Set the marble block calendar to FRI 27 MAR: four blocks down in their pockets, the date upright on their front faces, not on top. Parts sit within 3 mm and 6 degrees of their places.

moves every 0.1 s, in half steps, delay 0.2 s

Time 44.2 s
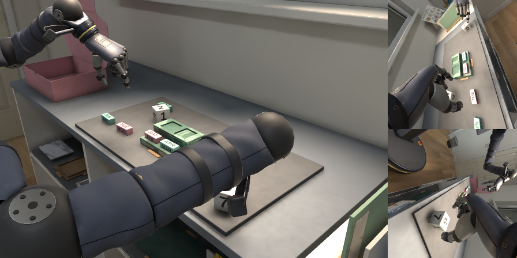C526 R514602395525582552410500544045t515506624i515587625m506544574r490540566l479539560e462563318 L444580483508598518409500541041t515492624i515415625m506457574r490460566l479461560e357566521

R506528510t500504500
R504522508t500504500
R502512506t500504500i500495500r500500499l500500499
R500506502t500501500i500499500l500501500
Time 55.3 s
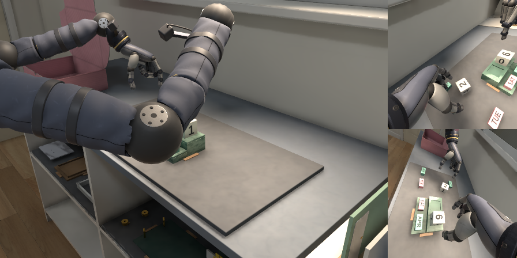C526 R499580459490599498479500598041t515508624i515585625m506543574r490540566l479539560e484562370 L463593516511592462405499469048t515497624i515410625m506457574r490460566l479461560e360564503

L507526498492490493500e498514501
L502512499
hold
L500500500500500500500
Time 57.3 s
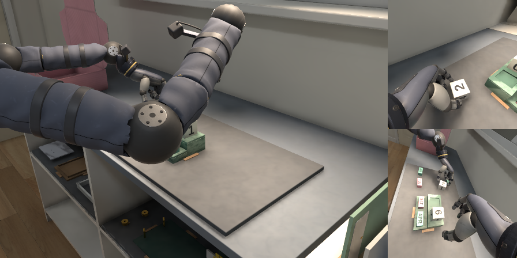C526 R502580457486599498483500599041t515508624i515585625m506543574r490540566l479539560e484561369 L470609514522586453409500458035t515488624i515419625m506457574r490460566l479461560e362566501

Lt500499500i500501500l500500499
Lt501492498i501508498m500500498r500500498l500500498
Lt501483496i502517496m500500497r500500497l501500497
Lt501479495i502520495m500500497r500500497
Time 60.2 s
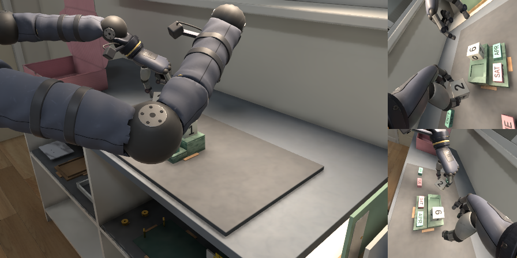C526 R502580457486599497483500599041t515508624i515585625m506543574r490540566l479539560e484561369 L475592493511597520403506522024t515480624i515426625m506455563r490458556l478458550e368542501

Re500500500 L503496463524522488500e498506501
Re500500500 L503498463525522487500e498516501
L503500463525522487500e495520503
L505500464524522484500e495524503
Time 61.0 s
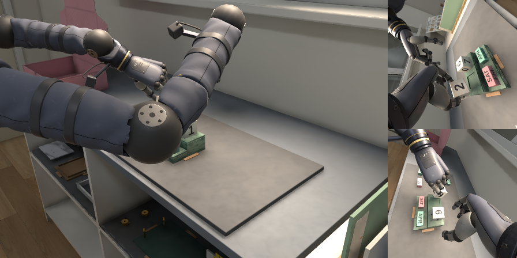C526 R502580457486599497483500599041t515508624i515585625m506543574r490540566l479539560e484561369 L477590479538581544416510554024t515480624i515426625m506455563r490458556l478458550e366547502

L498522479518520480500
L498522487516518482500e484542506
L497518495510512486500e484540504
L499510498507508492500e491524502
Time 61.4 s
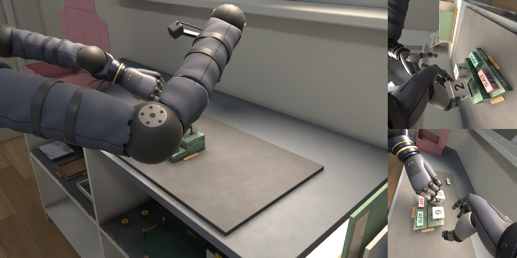C526 R502580457486599498483500599041t515508624i515585625m506543574r490540566l479539560e484561369 L479593473556567548428511568024t515480624i515426625m506455563r490458556l478458550e364554503

L498504499e496510501
hold
hold
hold
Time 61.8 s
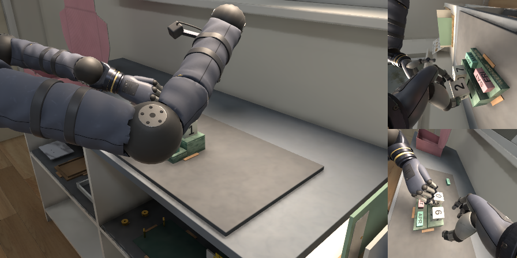C526 R502580457486599498483500599041t515508624i515585625m506543574r490540566l479539560e484561369 L479596472564560548433512574024t515480624i515426625m506455563r490458556l478458550e362560503

hold
L499506502
L501514502501500498500
L501514502
L501506502
L501502502
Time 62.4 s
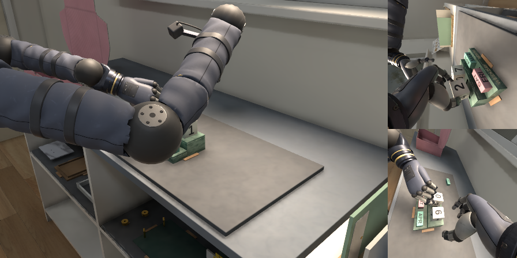C526 R502580457486599498483500599041t515508624i515585625m506543574r490540566l479539560e484561369 L479598472564560548433512573024t515480624i515426625m506455563r490458556l478458550e362562503

L505500504
L505500506
L500500506
L496500507502500499500
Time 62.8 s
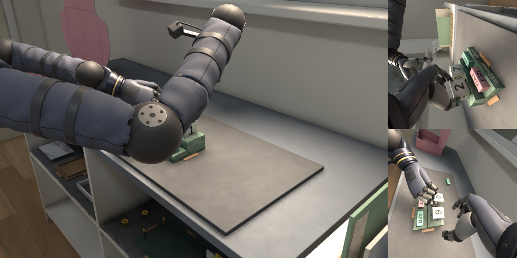C526 R502580457486599498483500599041t515508624i515585625m506543574r490540566l479539560e484561369 L480598473564560548433512573024t515480624i515426625m506455563r490458556l478458550e362562503

L496502507506500500500
L496506501513500500500
L497510495517500499500
L498514493519500499500
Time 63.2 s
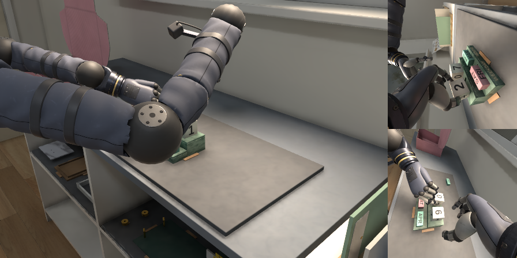C526 R502580457486599498483500599041t515508624i515585625m506543574r490540566l479539560e484561369 L479598474564559549433511574024t515480624i515426625m506455563r490458556l478458550e362561503

L500512494517500499500e503522489
L499510496511500499500e501526490
L501506496e500522492
hold
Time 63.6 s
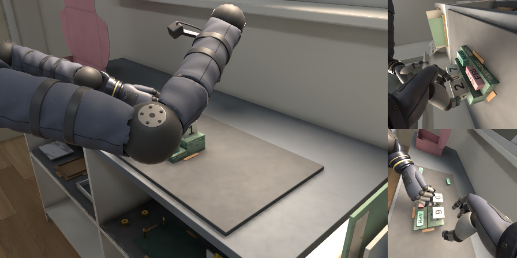C526 R502580457486599498483500599041t515508624i515585625m506543574r490540566l479539560e484561369 L479600473565551556434502575024t515480624i515426625m506455563r490458556l478458550e362564501

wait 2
Lt501489498i501511498
L500500500t500499500i500500501
Lt500501500i500499500
L502498501t500502500i500498500
Lt500503500i500497500
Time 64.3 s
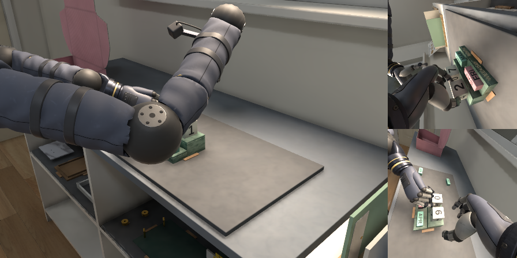C526 R502580457486599498483500599041t515508624i515585625m506543574r490540566l479539560e484561369 L479601472565551557434501575027t515482624i515424626m506455563r490458556l478458550e362567501

L501496498t500503500i500497500
L497494495
L493492494i500497500
L488482492i500499500
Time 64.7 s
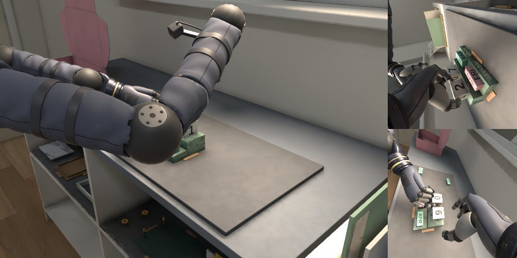C526 R502580457486599498483500599041t515508624i515585625m506543574r490540566l479539560e484561369 L479600472565551557434501575031t515485624i515421626m506455563r490458556l478458550e362567501

L484472489500498500500
L480464490496494505500t500501500i500501500m500501504r500502502l500501501
L473460492491488510500m500501507r500502506l501502505
L459454504488482513500m500501507r500501506l500502504
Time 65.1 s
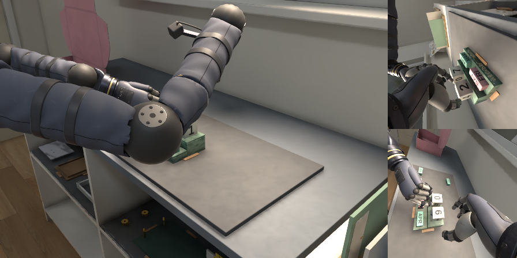C526 R502580457486599498483500599041t515508624i515585625m506543574r490540566l479539560e484561369 L476596470564551557433501574032t515485624i515420626m506455563r490458556l478458550e362566502

L446454519485478516500m500500506r500500504l501501505
L440456532482478518500m500500504r500500502l500501504
L438464540481478515500r500500502l501501504
L437470544481478515500r500500502l500500502
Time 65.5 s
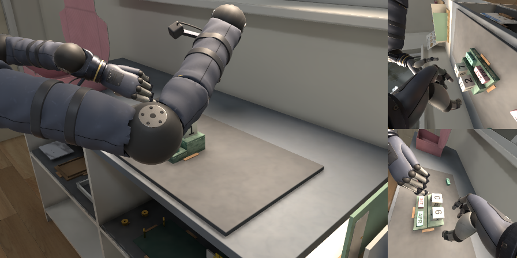C526 R502580457486599498483500599041t515508624i515585625m506543574r490540566l479539560e484561369 L466587472551563559424501565032t515486624i515421626m506457572r490460562l479460556e360559505

L438472548479476515500m500500501r500500502e460476530
L440470549479476515500r500500502l500500501e458476529
L440470547480478513500e459480525
L447474538480478511500e465482521
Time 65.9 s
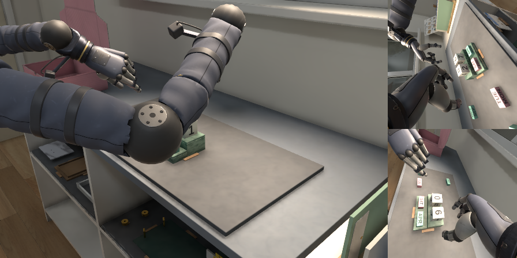C526 R502580457486599498483500599041t515508624i515585625m506543574r490540566l479539560e484561369 L452581481534576556414501551032t515486624i515421626m506457574r490460565l478461559e352554512

L458478529483480509500
L471482519488486507500i500499500
R500500500 L484488512493492504500
L492494506
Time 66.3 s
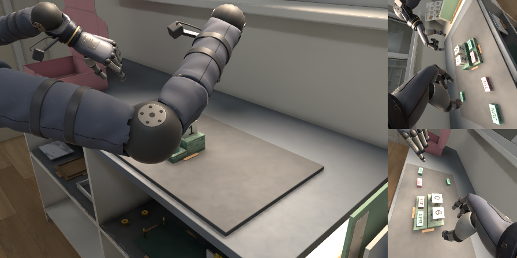C526 R502580457486599498483500599041t515508624i515585625m506543574r490540566l479539560e484561369 L441576488521585549407501538032t515486624i515421626m506457574r490460566l478461560e344551516

L498498501498498501500
hold
L500500500500500500500
hold
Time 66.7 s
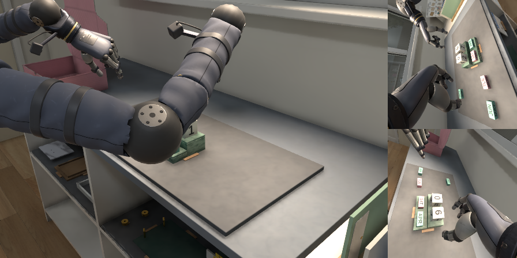C526 R502580457486599498483500599041t515508624i515585625m506543574r490540566l479539560e484561369 L440575489518587547406501535032t515486624i515420626m506457574r490460566l478461560e343550517

hold
hold
hold
hold
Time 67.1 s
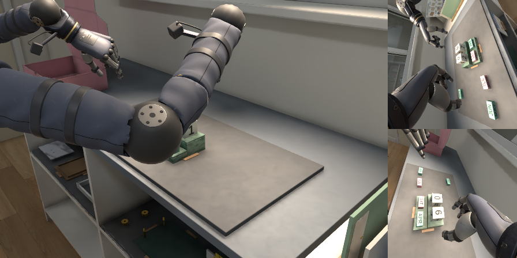C526 R502580457486599498483500599041t515508624i515585625m506543574r490540566l479539560e484561369 L440575489518586547406501535032t515486624i515420626m506457574r490460566l478461560e342550517

hold
hold
hold
hold
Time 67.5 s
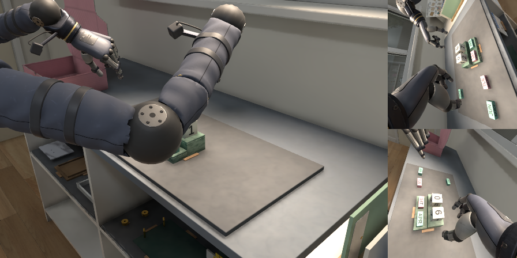C526 R502580457486599498483500599041t515508624i515585625m506543574r490540566l479539560e484561369 L440575489518586547406501535032t515486624i515420626m506457574r490460566l478461560e342550517

done
